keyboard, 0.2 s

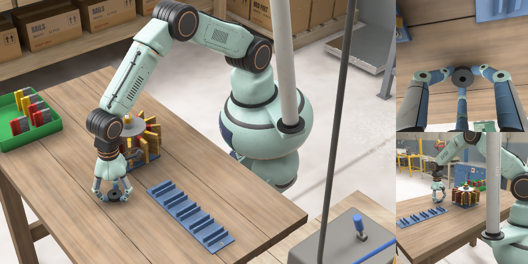R -247 1103 1173, 1 100 0, 1 0 -100, 37, tips 0 -25 146, 24 14 146, -23 14 146. Base. Camera 1120, 0 60 80, 100 0 0

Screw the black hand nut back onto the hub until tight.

> r6 x15 index -1 -1 -1
